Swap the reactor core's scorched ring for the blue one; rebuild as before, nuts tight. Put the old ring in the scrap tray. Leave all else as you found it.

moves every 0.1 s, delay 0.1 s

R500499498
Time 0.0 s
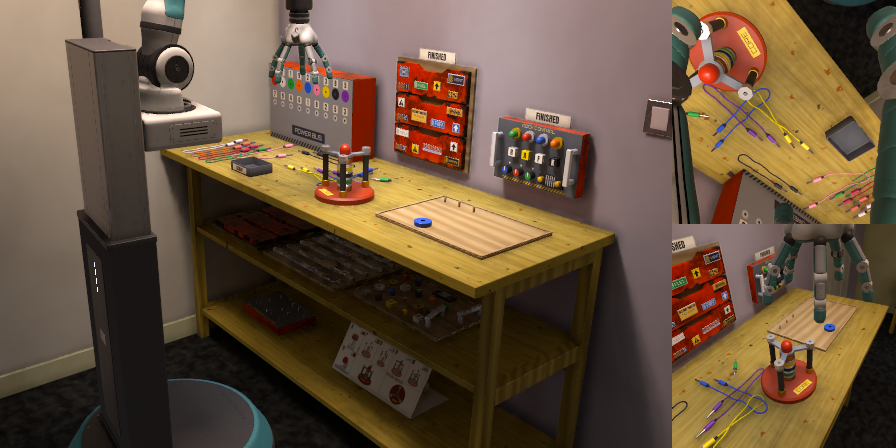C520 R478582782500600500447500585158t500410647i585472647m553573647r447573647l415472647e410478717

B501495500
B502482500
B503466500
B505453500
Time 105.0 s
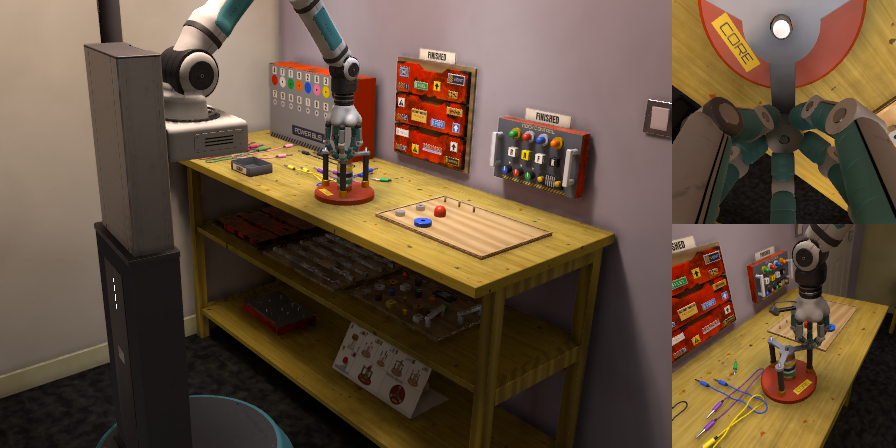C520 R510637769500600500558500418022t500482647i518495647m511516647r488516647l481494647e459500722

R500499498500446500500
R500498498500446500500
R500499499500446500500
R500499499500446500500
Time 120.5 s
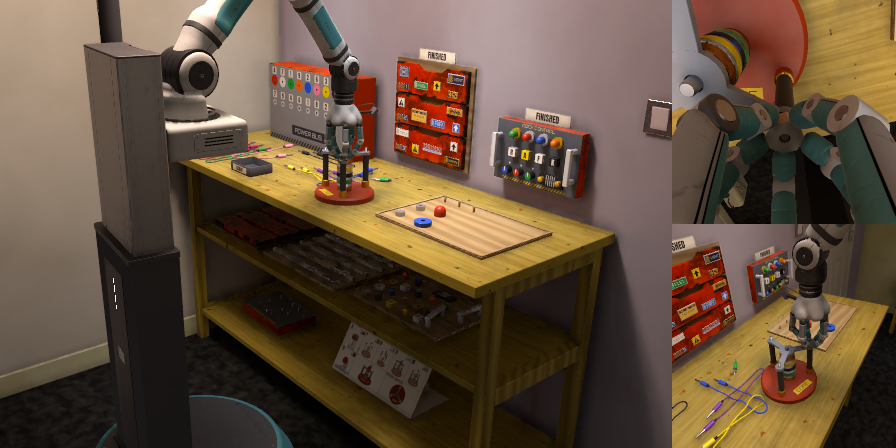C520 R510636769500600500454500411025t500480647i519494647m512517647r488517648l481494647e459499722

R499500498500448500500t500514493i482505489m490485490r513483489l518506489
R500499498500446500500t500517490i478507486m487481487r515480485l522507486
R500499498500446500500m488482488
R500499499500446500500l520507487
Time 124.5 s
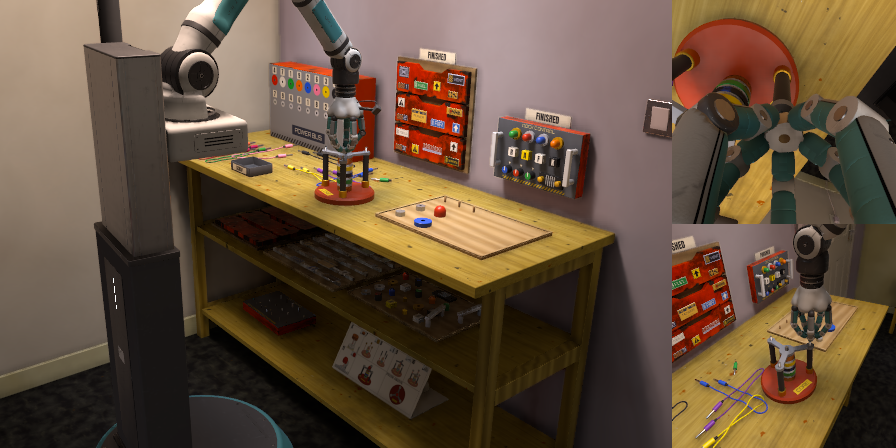C520 R512630767500600500401500483023t500481646i518494646m511516646r488516647l483494646e457496719

R537494462500526500500r508486492
R542496457500529500500
R544497455500530500500t500511494i486505492m494488493r509486491l514505492
R544498454500530500500
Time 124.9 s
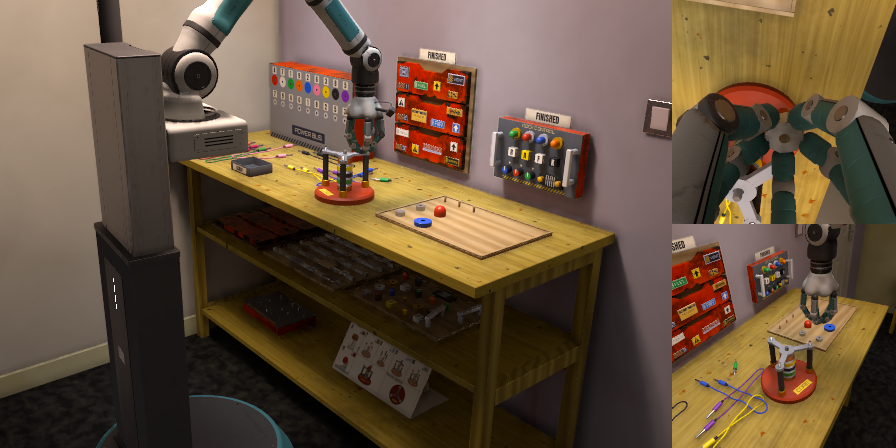C520 R527628753500600500402500519023t500481647i518494646m511516646r488516647l483494646e463497712

R544498455499530499500
R544499455499529499500
R544499455500529500500
R544500455500529500500
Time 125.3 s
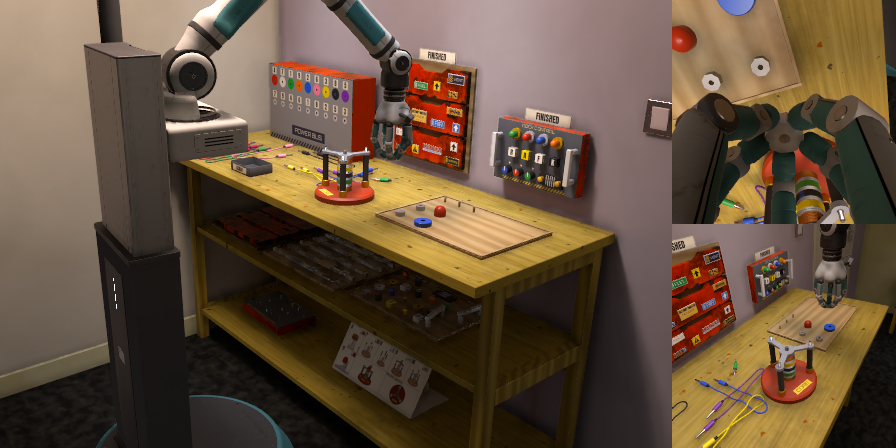C520 R546628734500600500420500560023t500481646i518494646m511516646r488516647l483494646e472501704

R544502455499530499500
R543505456499532499500
R542510457500534499500
R541516458500535499500
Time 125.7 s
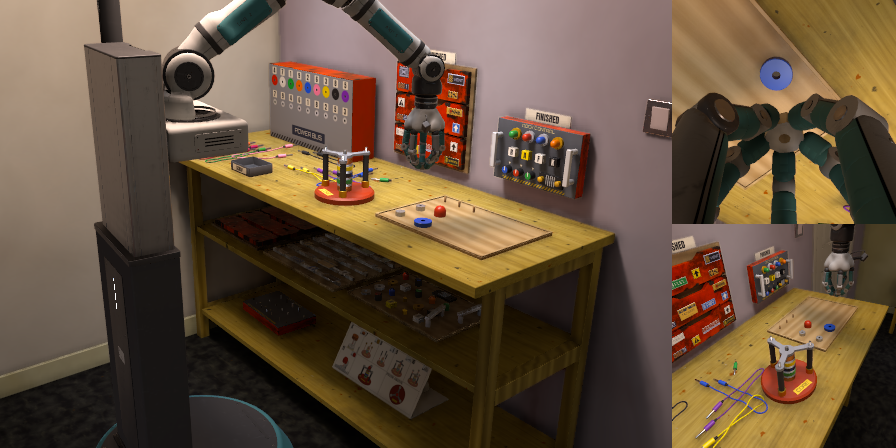C520 R565629715499600500454500589023t500481646i518494646m511516646r488516647l483494646e482509696

R539524460500538500500
R536532464500540500500
R530542469499540499500
R523549476499539499500
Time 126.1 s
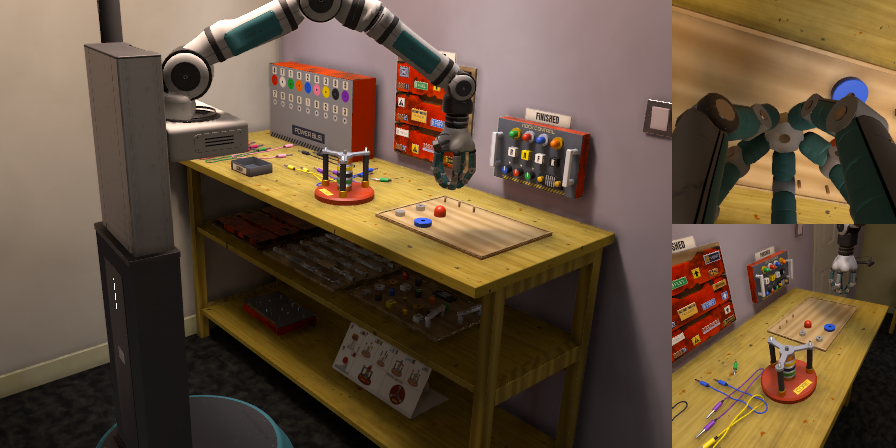C520 R582639698499600501508500600023t500481646i518494646m511516646r488516647l483494646e494526689

R515551484500535499500
R508548491500529499500
R503538497500521499500
R500527499500513499500
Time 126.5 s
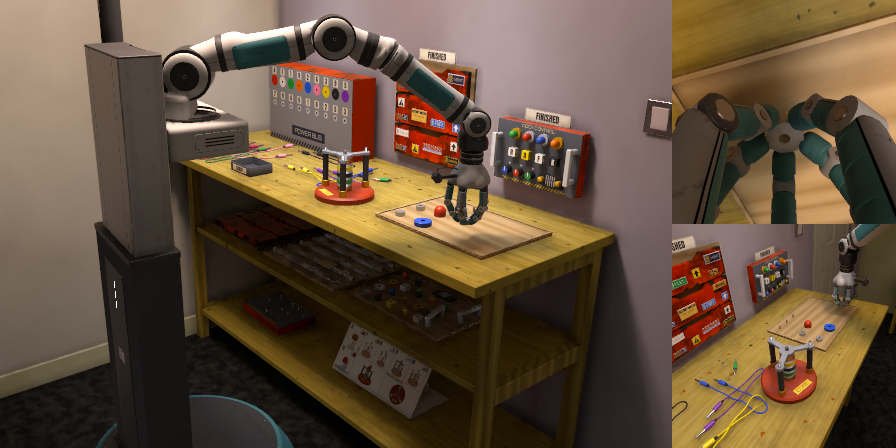C520 R590660690499600500556500583023t500481646i518494646m511516646r488516647l483494646e502546685

R499518500500506499500
R498512500
R499505501
hold
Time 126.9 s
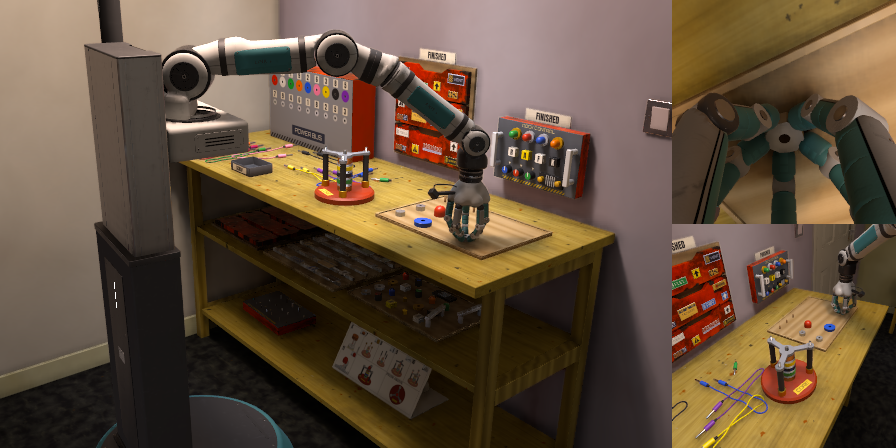C520 R590670689499600500566500575023t500481646i518494646m511516646r488516647l483494646e503554685

hold
R498500500
Rt500509495i490504494m496491495r506489494l511504494
Rt500503498i496501498m498497498r502496498l504501498
R499499500t500499500i501500500m500501500r500501500l499500500
hold
Rt500499500i501500500m501500500r500501500
Rm501500500r499500500l499500500
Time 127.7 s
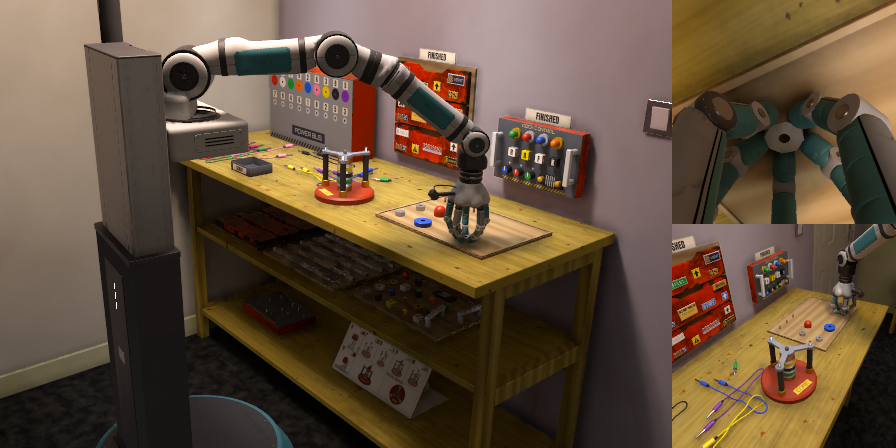C520 R590670689500600500566500575026t500479647i519493647m512517646r488517647l481493646e503554685

Rt500497500i503499500m502502500r498502500l497499500
Rt500493500i507498500m505506500r495506499l493498500
Rt500493500i508498500m505507500l492498500
Rm503504500l494498500
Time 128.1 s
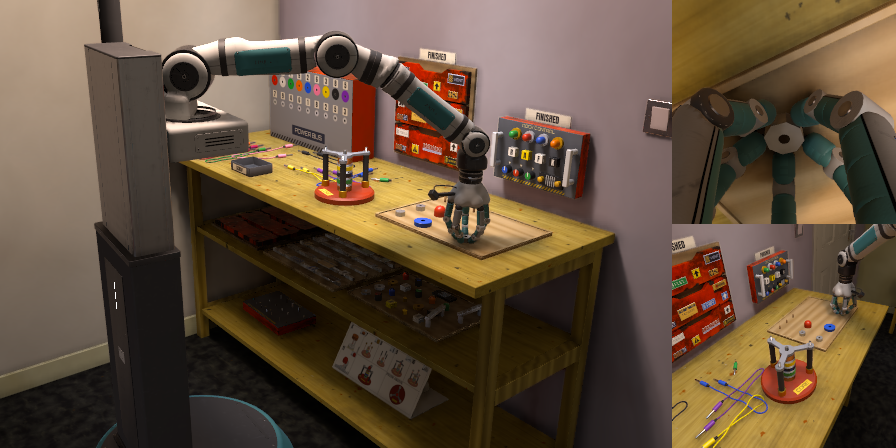C520 R590670690500600500566500575032t500475647i522492647m514519646r486519647l478493646e503554685

Ri503499500
hold
hold
hold
R498498500
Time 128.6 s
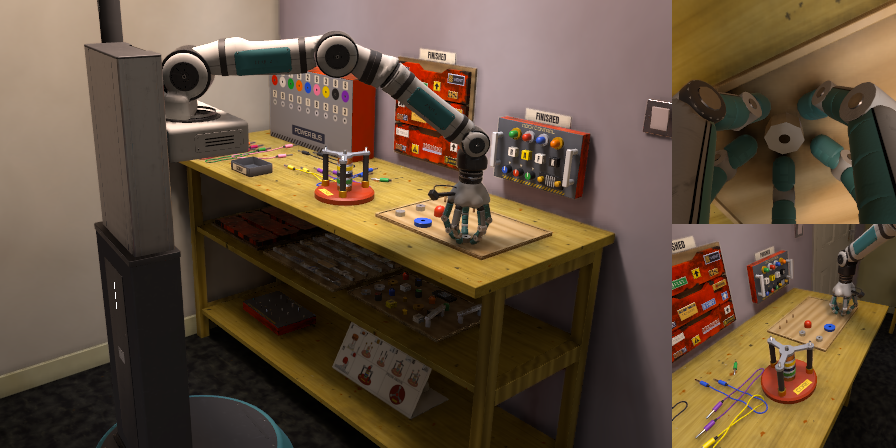C520 R590670689500600500566500575042t500471647i528491647m517523646r483524646l472491646e503554685

hold
R499497500
R499493500
R499489500
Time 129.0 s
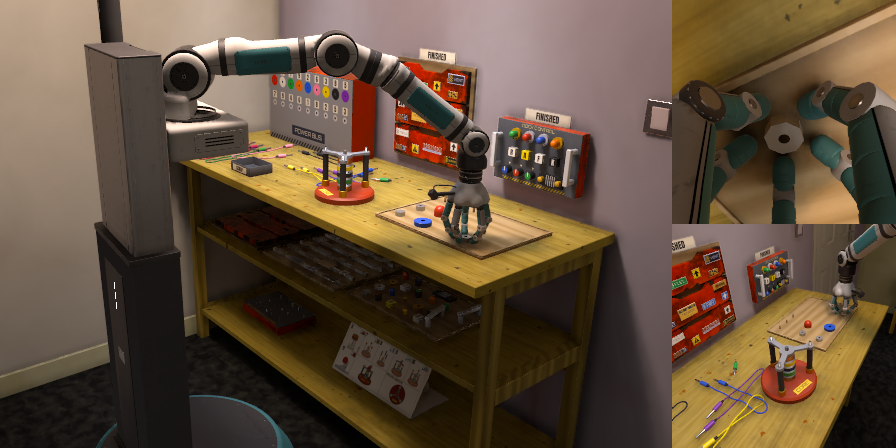C520 R590670689500600500566500575042t500471647i528491647m517523646r483524646l472491646e503553685

R499483500
R499479500
R499480500
R499484500
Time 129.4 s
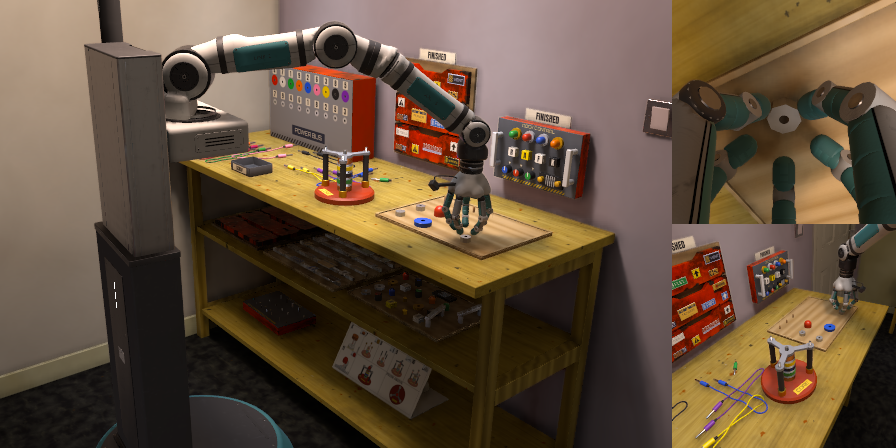C520 R590663690500600500566500575042t500471647i528491647m517523646r483524646l472491646e502549685

hold
hold
R498499500
hold
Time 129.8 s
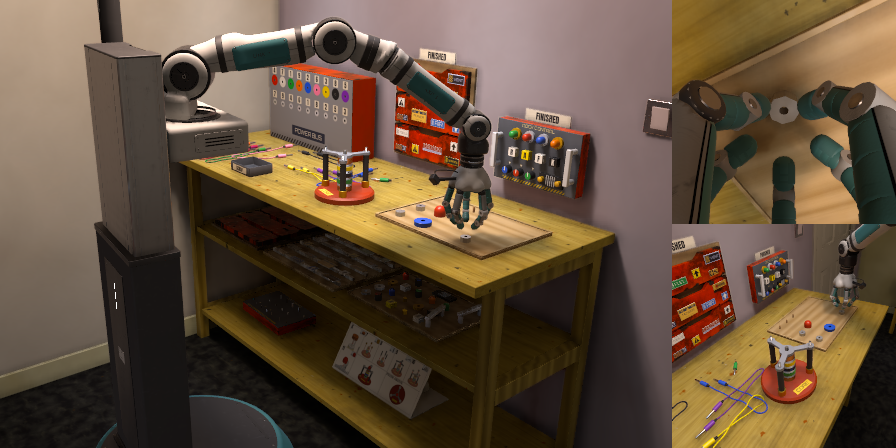C520 R590660690500600500566500575042t500471647i528491647m517523646r483524646l472491646e502546685

hold
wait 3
R499499501
hold
hold
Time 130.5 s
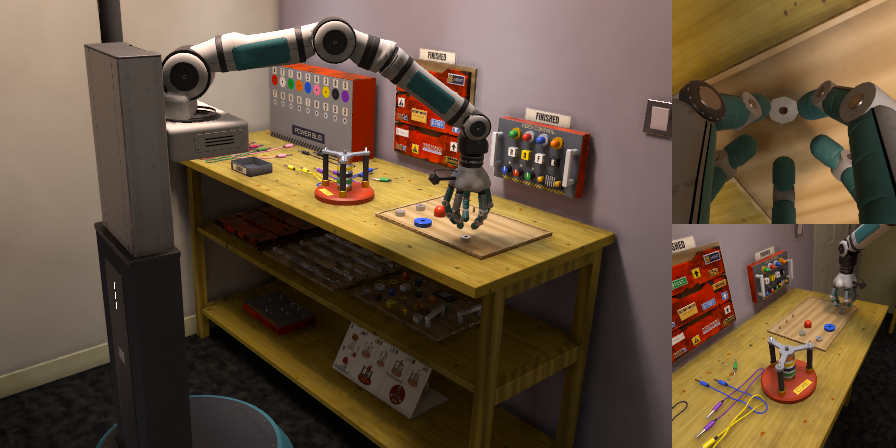C520 R590660690500600500566500575042t500471647i528491647m517523646r483524646l472491646e502546685

hold
Rt500497501i504499502m502503501r498502501l495499502
Rt500482505i517495504m511515505r490514505l483495505
Rt500462505i557482500m523532505r477531505l443482500
Rt500452500i574476485m530542500r470542500l435479491
Rt500459495i562480479m526535495r474536495l442481482
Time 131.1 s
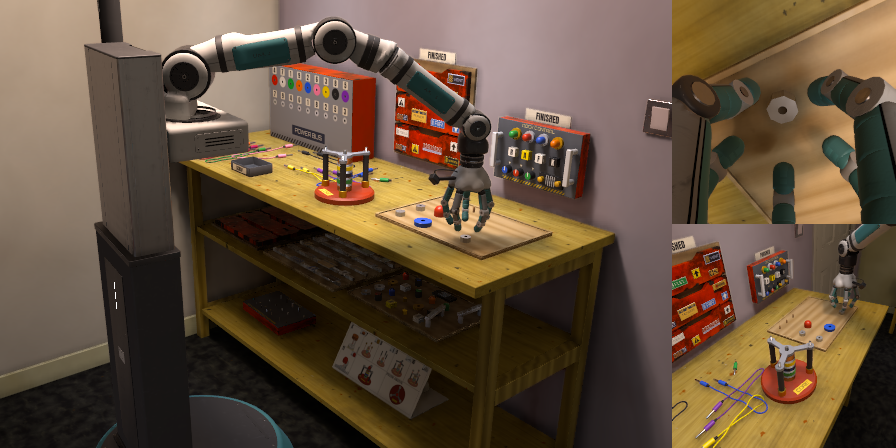C520 R590660690500600500566500575078t500452652i549484652m527537651r473537651l451484652e502546685

Rt500474494l464488481
Ri514495489m507509497l481493487
Rt500496499i506498495l490497492
hold
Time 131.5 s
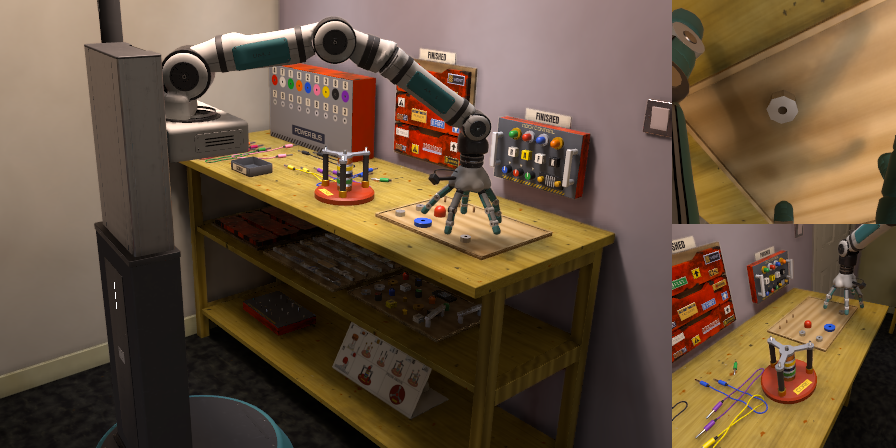C520 R590660690500600500566500575158t500410647i609465632m552572647r448572647l392465633e502546685

Rt500502500r501500500
R498496500500502500500t500508500m497497500r503497500
R498491500500504500500t500510500m495494500r504494500
R498481501500509500500t500511500m494492500r505492500
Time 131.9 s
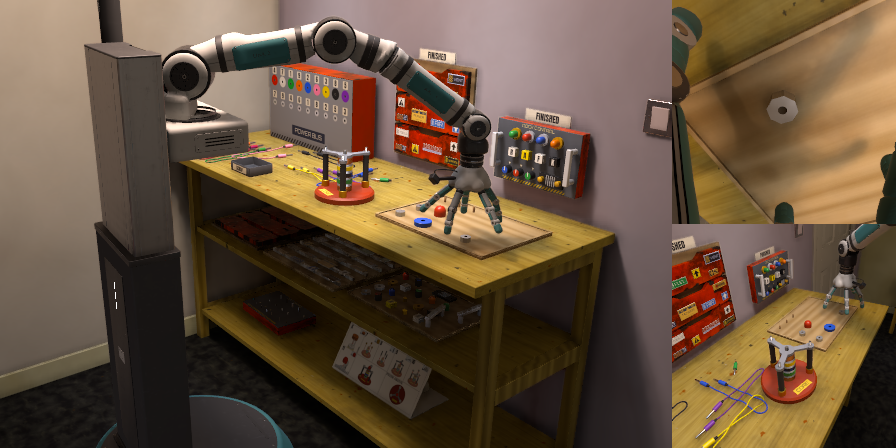C520 R590660690500600500567500575158t500412647i612463629m552572647r448572647l388464630e502545685

R497471502500514500500t500509500m494492500r506492500
R492461508500521500500t500507500m494492500r506492500
R487454514500528500500t500505500m494492500r506491500
R481454523500533500500t500505500m494492500r507491500
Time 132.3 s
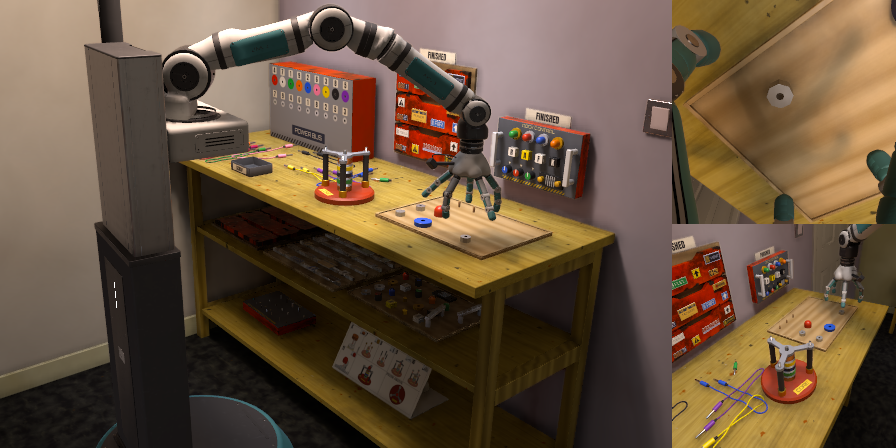C520 R589649691500600500580500559135t500425647i612464629m545562647r455561647l387464630e499537686

R474459530500535500500t500505500m494492500r507491500
R469467536500535500500t500506500m494492500r507491500
R466474540500534501500t500507500m494491500r507491500
R465482543500533501500t500508500m494491500r506492500
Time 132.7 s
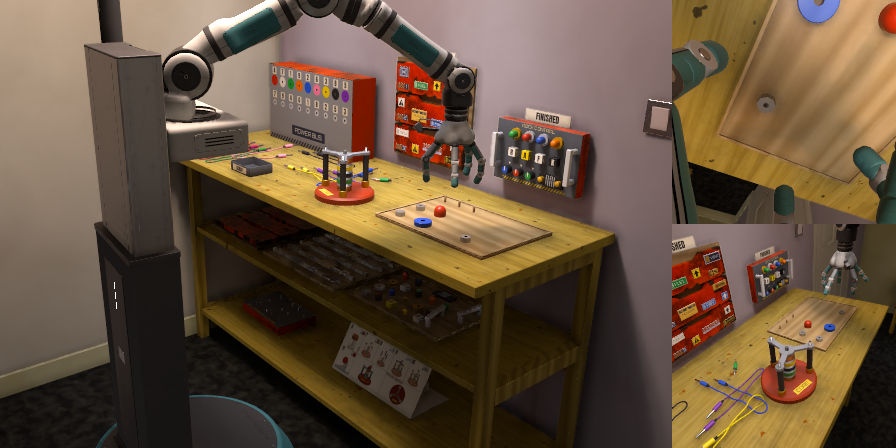C520 R579632703501600500599499513114t500432647i612464629m537552647r463551647l387464629e490519691

R464487544500531501500t500508500m498496500r503496500
R463492544500530500500t500508500m497497500r502497500
R463495544501528500500t500508500m498497500
R462498544501527501500t500501500r502497500
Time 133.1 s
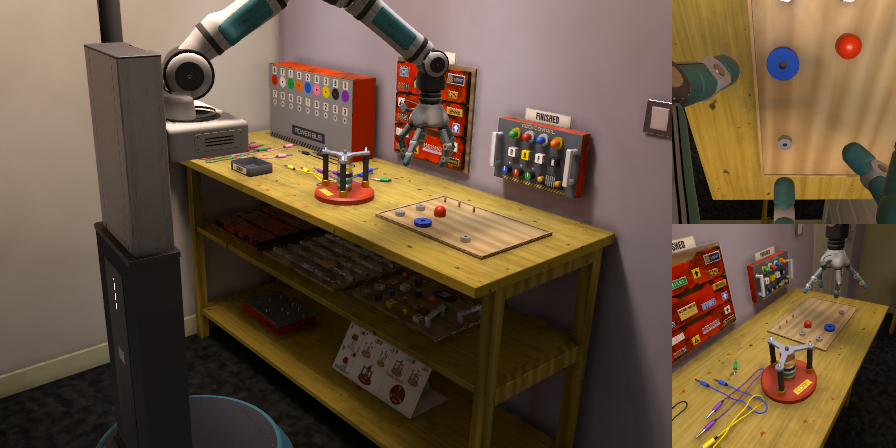C520 R564626722500600500594499467096t500442647i612464629m533545647r469544647l387464629e481508700

R462499544500527501500t500504499i497501502m496494499r504494499l503500502
R463499545500527500500t500503500i501500500m499499500r500499500l500499500
R463499545501526500500t500505499i501500500m498498499r501498499l500499500
R463499544501526500500t500501500i502499498m501502500r498502500l498500498
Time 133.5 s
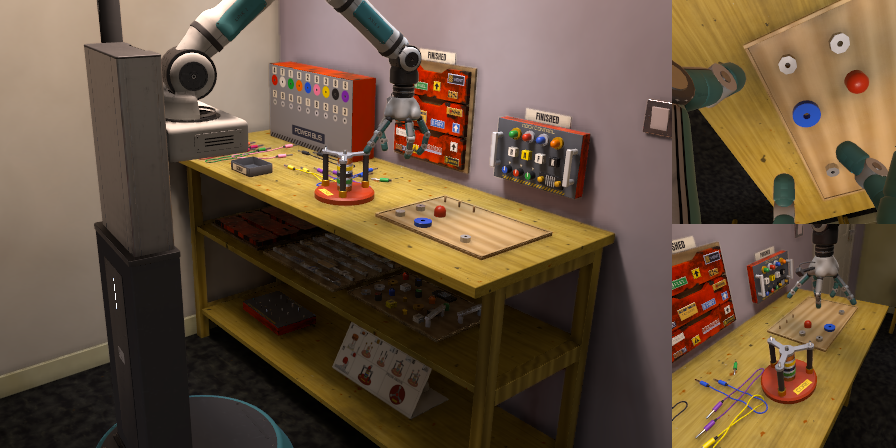C520 R548626742500600499574499433085t500447646i611464631m529540647r471540646l389464631e473503708

R463499543501526500500
R463499544501526500500i501500499
R462499544500527501500i504499496l497499497
R463499543500527501500i504499496r500501500
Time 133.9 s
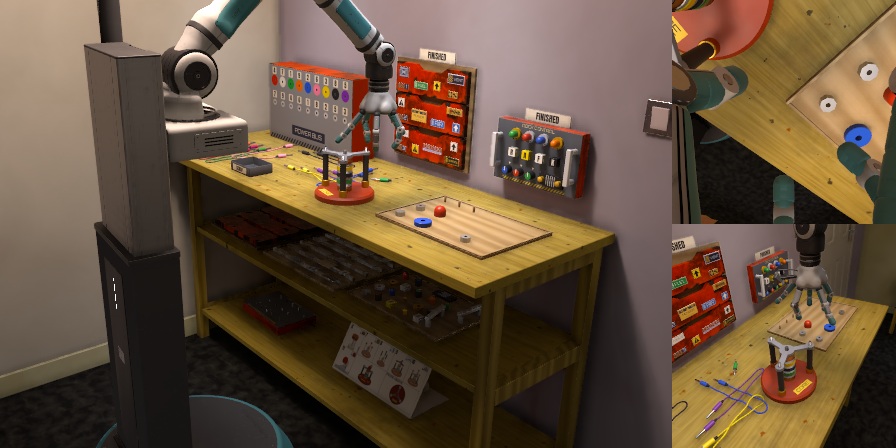C520 R533626761501600500544500410087t500448646i610464632m530542647r470541646l390465632e465500716

R464499542501526500500
R468499538501523500500
R473499532501519500500i502499498
R481499522501514500500
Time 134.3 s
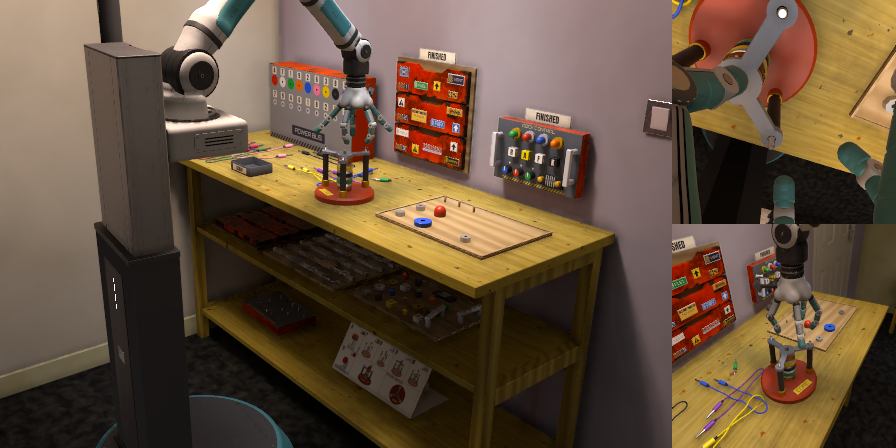C520 R518626780501600500508500400087t500448646i611464631m530542647r470542646l389464631e459500723

R487499513500509501500i503499497
R493499506500505501500
hold
hold
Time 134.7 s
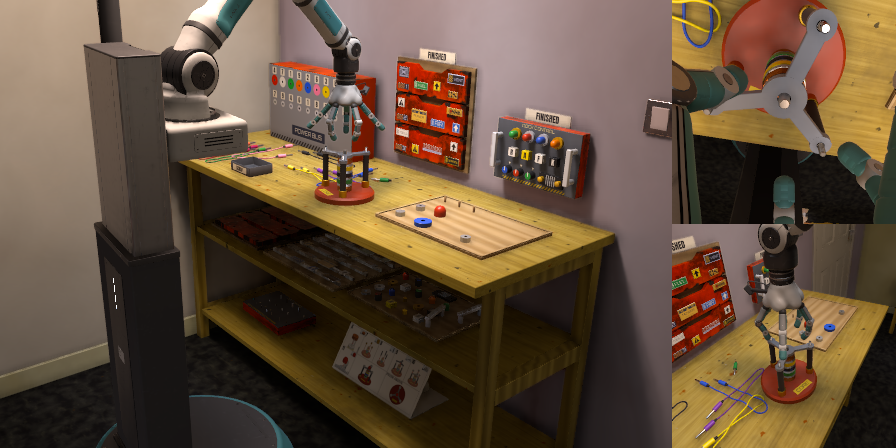C520 R511626787500600499492499400087t500448646i611464631m530542647r470542646l389464631e457501727

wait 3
R500499498
hold
hold
R500499498i502499498m500499500l499499498
R500500498t500504500m498497500r502497500
R500503498t500507500m496494500r504494500
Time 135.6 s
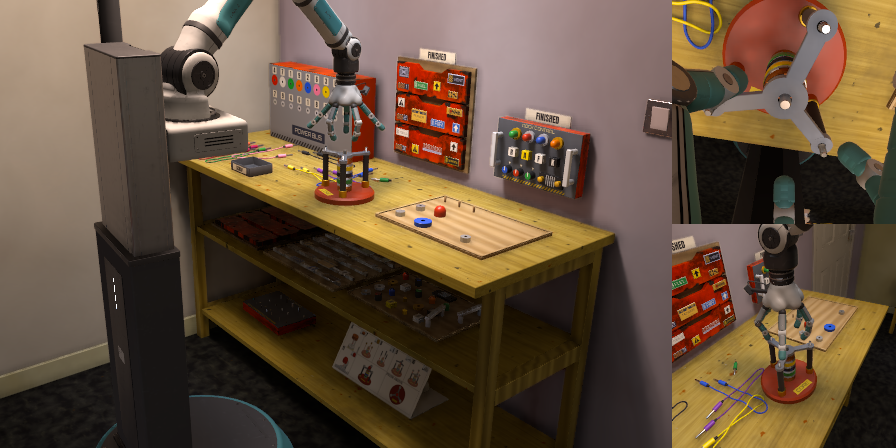C520 R512626787500600500492500400087t500448646i611464631m530542647r470542646l389464631e457501727

R500507498t500510500i501500499m494492500r506492500l497499497
R500510498500501500500t500511500m493491500r507491500
R500513499t500501500m499499500r500499500
R500516499t500505499i499500500m497496499r502496499l498500498
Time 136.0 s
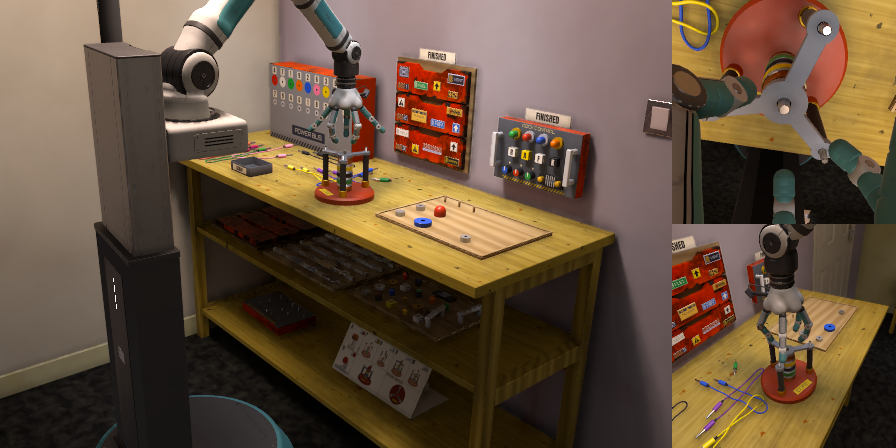C520 R512629787500600500492500400068t500458646i612464630m525534647r475534646l391464632e458503728

R500517498t500502500i501499499m499498500r501498500l497499497
R500515498t500504500i502499498m497496500r503497500
R500511498t500503500r502497500
R500508499m498498499
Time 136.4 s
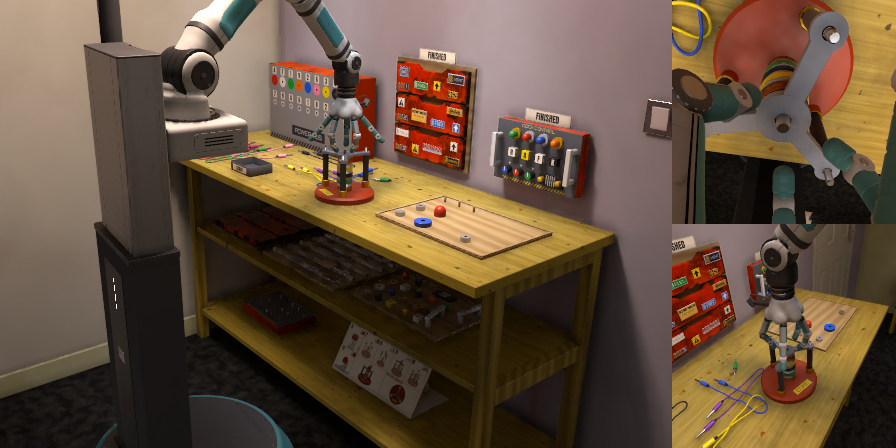C520 R512636787500600499491499400061t500462646i611464631m523531647r477531646l391464633e460506730

R499507499t500507498i499501501m496495498r503495499l499500499
R499507499t500500501i501500499m500499500r501499500l497499497
R500505499t500502500i501500499m499498500r501498500
R500503498t500497501i503499497m502502501r499501501
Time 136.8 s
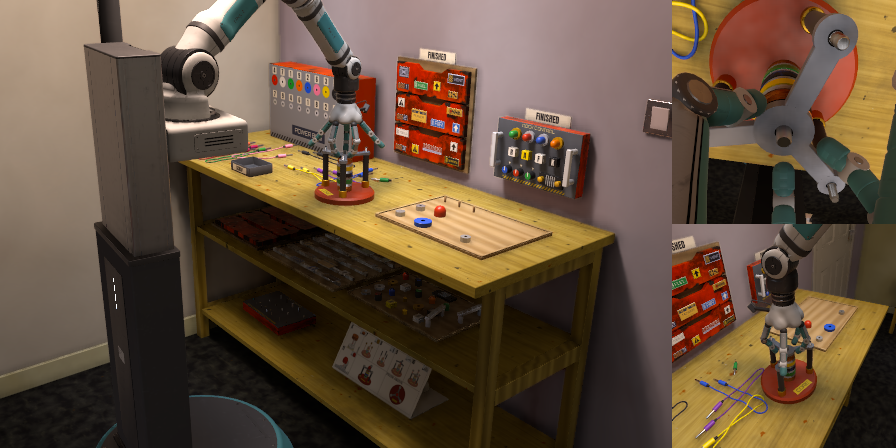C520 R512640787500600500491499400051t500467645i610464632m520527645r479528646l391464633e461508731

R500501498
Rl496499496
Rr500501500
hold
Rt500501500m499499500r501499500l497499497
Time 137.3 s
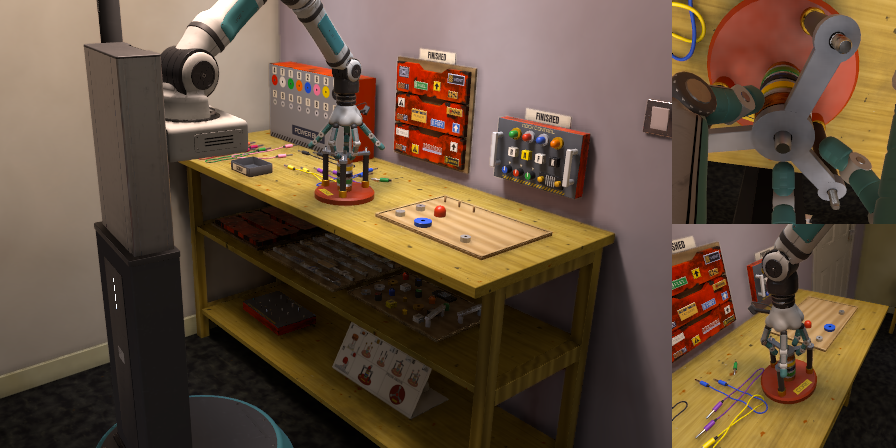C520 R512641787500600500491500400056t500464646i611464631m521529646r479529647l391464632e462508732

Rt500504500m497497500r503496500
hold
Rt500504500m497496500r503496500
Rt500504500m498496500r503496500
Rt500504500m498496500r503496500
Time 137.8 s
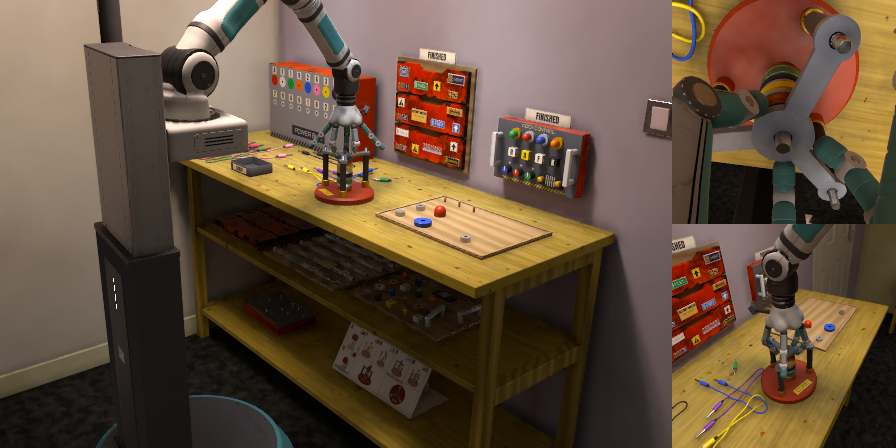C520 R512641787500600500491500400046t500469646i611464631m518525646r482525647l391464632e462508732

Rt500504500m497496500r503496500
Rt500499500m497496500r500499500
Rt500502499i502499498m499499499r501498499
R500500499t500506498i500500499m498497498r503496498l498500498
Rt500509496i496501504m497496497r505494497l502501502
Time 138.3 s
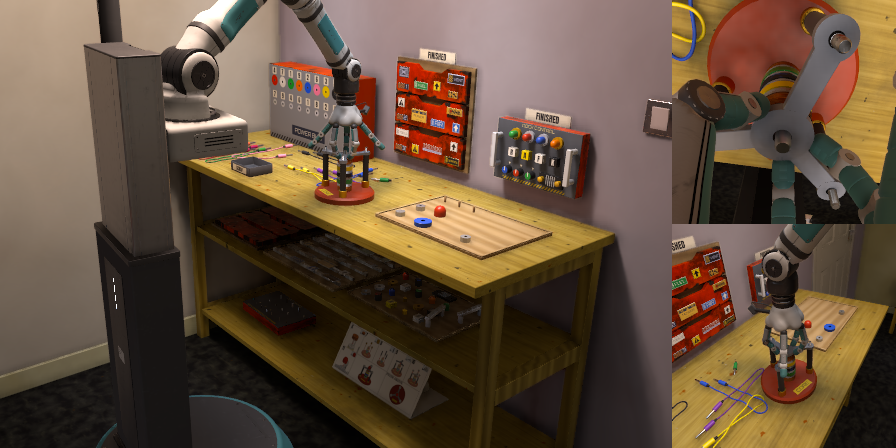C520 R512641787500600500491500400041t500470647i611464631m517522647r483522647l390464632e462508732

Rt500509496i493502506m496495497l505502504
R499500498t500508497i493502506r505494497l506502505
Ri494502505l506502504
Ri495502504l506502504
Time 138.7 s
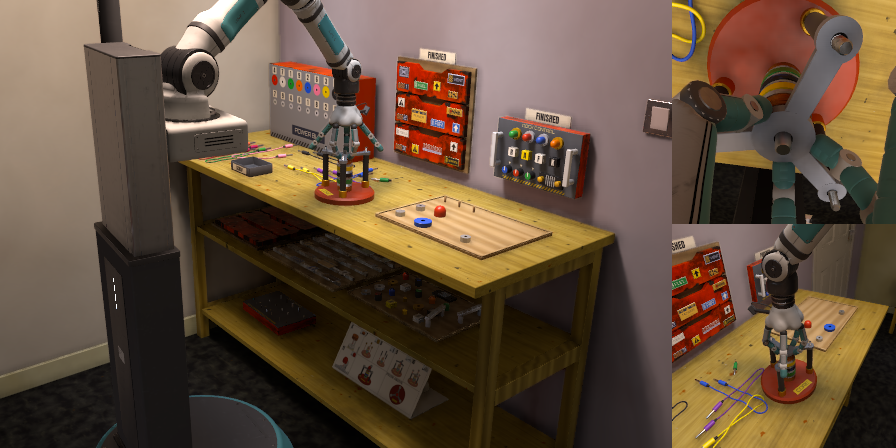C520 R512641787500600500491500400039t500473646i605466636m517522646r484522647l395466636e462509732

R500497499
R500493499l506502504
R500487499
R499483498
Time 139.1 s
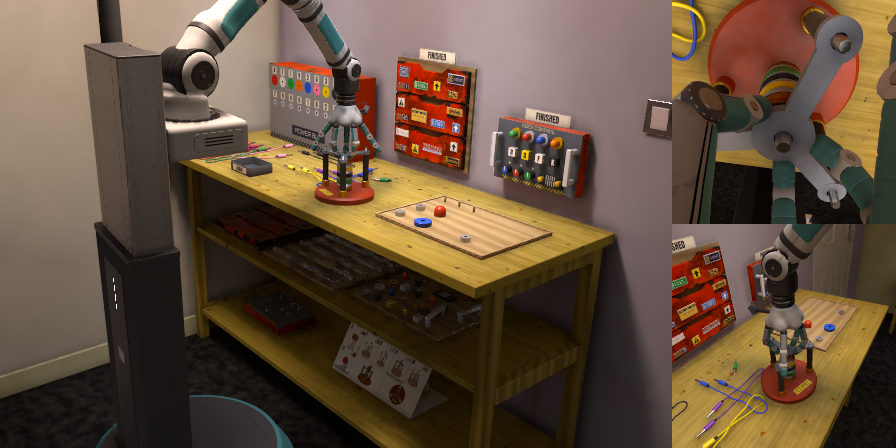C520 R512640787500600500491500400039t500472646i601467639m517522646r484522647l402468641e461508732

R499482498
R500486498
R500491499
hold
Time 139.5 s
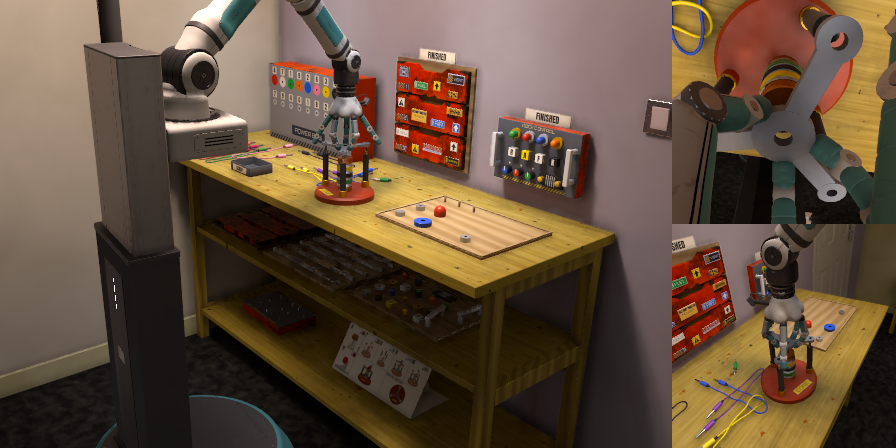C520 R512634787500600500491500400039t500472646i601467640m517522646r484522647l405469643e459505729

hold
hold
R503496494
R508493488
R517492478501499500500
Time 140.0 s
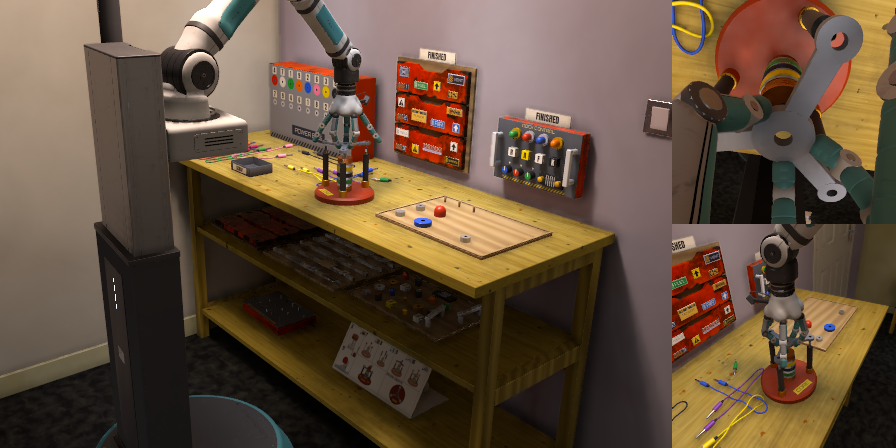C520 R512633786500600500491500400039t500472646i601467640m517522646r484522647l405469643e459504729

R525493468500497500500
R533494457500497500500
R537495452500497500500
R540497450500497500500
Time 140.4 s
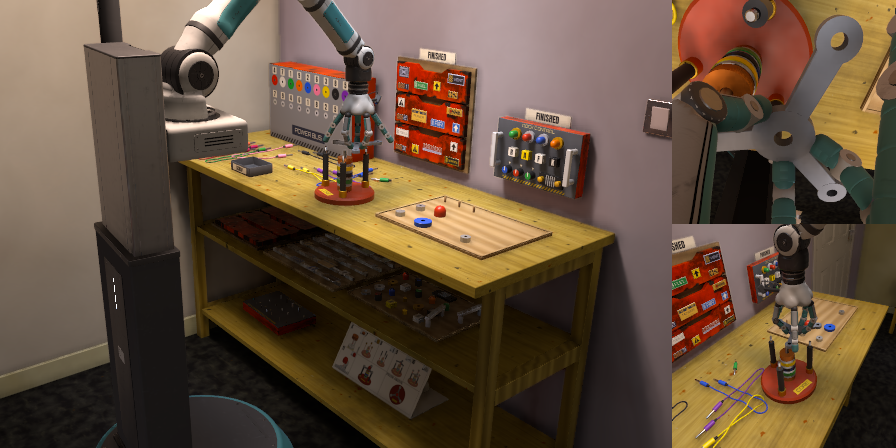C520 R522630774500600500494500400039t500472646i601467640m517522646r484522647l405469643e463502722

R540498450500497499500
R540498449500497499500
R539498449500497500500
R539499449499497500500
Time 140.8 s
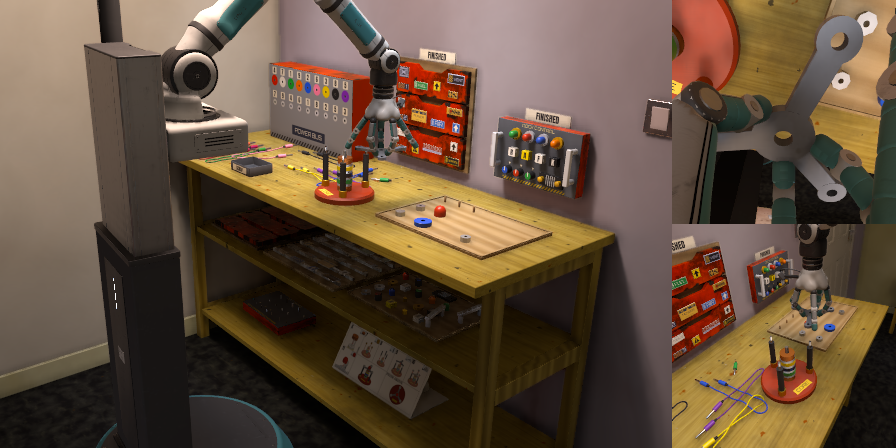C520 R540629753500600501499501400039t500473646i601467640m517522646r484522647l405469643e470503713

R540499450499496499500
R540499450500496499500
R539500450500497500500
R539502450500497500500
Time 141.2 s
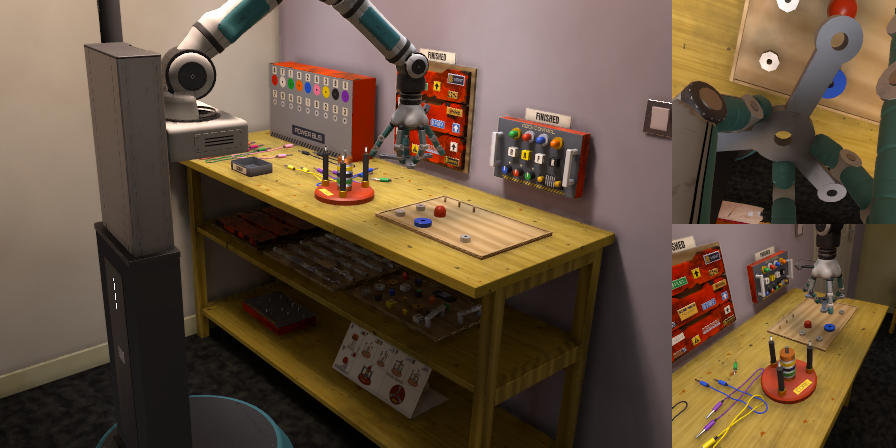C520 R557629732500600500504500400039t500473646i601467640m517522646r484522647l405469643e478507704

R539505450500497499500
R539509451499497499500
R537515452499496500500
R535524455500496499500
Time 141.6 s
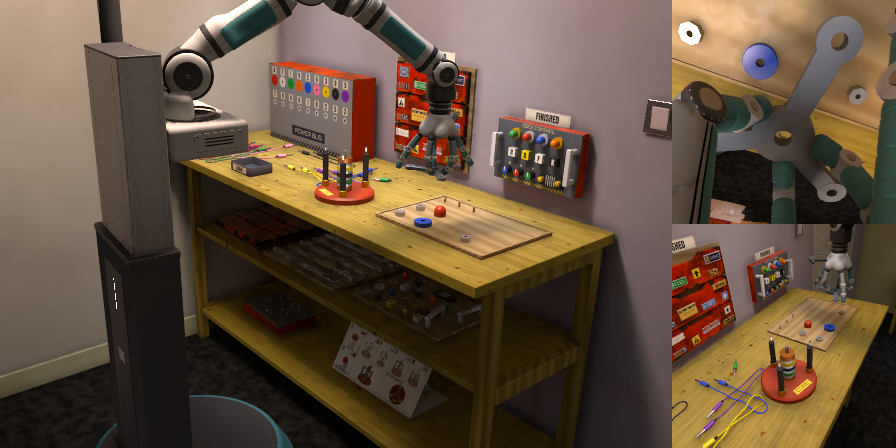C520 R574632710500600500509500400039t500473646i601467640m517522646r484522647l405469643e488516695

R532532459500496499500
R525541468500496499500
R518547477500496499500
R509544487500497499500
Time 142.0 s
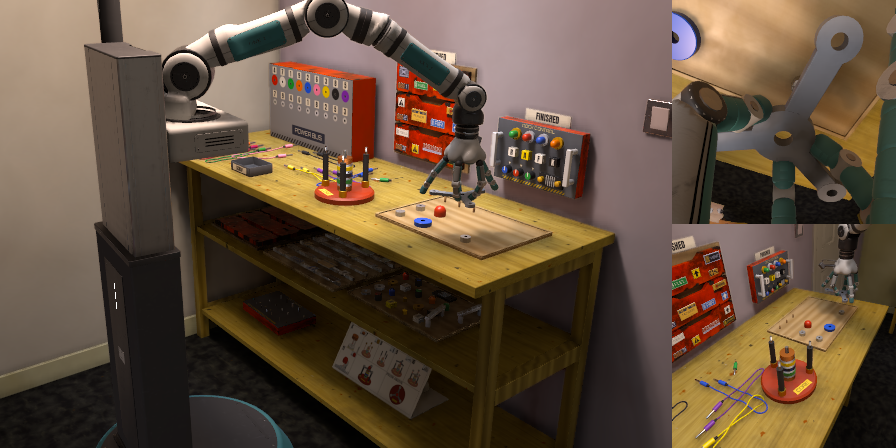C520 R587645693499600501515501401039t500473646i601467640m517522646r484522647l405469643e498534687

R503537495499498499500
R500528500i499500501r506494497
R499521501
R499516500
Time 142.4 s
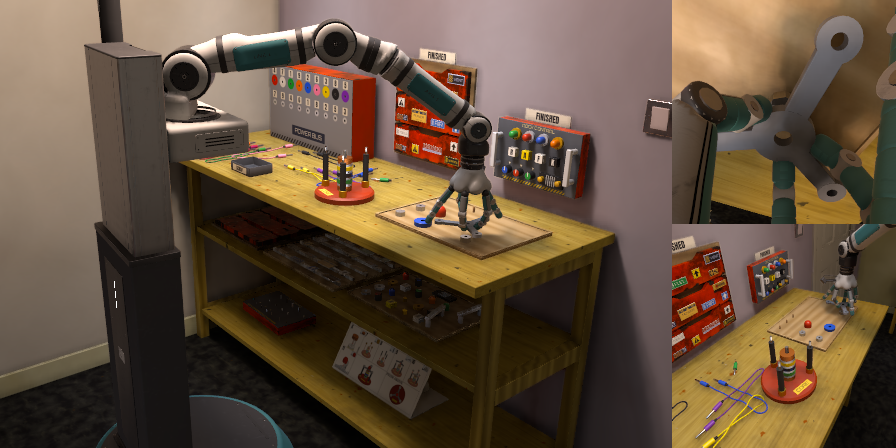C520 R590662689500600500518500402039t500473646i600467640m517522646r484522647l405469643e502548685

R498513500
hold
R499501500
R499499500
